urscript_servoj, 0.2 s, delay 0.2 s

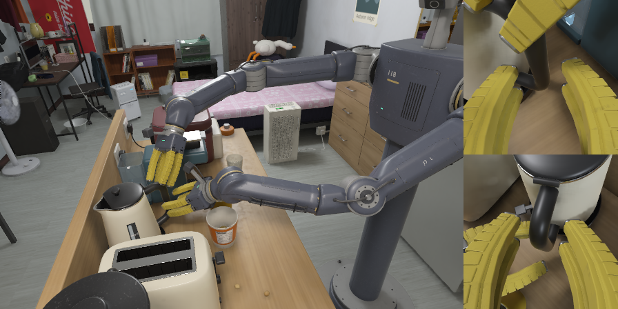R joints 89 22 -95 48 -85 52 -15, 904 -152 198, 50 45 -74, 41 -88 -25, 47. L joints 59 -4 -43 47 -144 43 -25, 881 -136 120, 65 -60 -47, -67 -74 1, 47. Camera 975 605 723, -33 -79 -52, -91 41 -5
servoj([1.5495, 0.3875, -1.6629, 0.8319, -1.4872, 0.9132, -0.2666]) # right
rq_move(147) # right
servoj([1.0365, -0.0772, -0.7485, 0.8268, -2.5114, 0.7480, -0.4326]) # left
rq_move(147) # left

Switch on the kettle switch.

servoj([1.5729, 0.4273, -1.6720, 0.8990, -1.4993, 0.9202, -0.2324]) # right
rq_move(148) # right
servoj([0.9724, 0.1136, -0.7874, 1.2758, -2.6727, 0.9859, -0.2373]) # left
rq_move(149) # left
